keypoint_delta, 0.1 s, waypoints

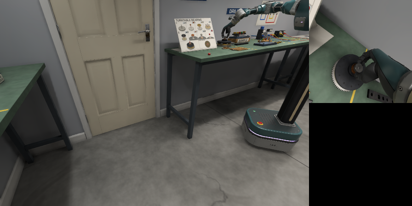R 742 158 1656, 0 100 0, -43 0 90, 31, tips 15 24 124, 24 69 126, 6 70 125, -10 41 58, -22 41 53. Base. Camera 1100, -1 50 87, 100 2 0

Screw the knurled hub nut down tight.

R500501500526499511475499490t500496500i500504500m500503500r500499503l500500503 B500500500
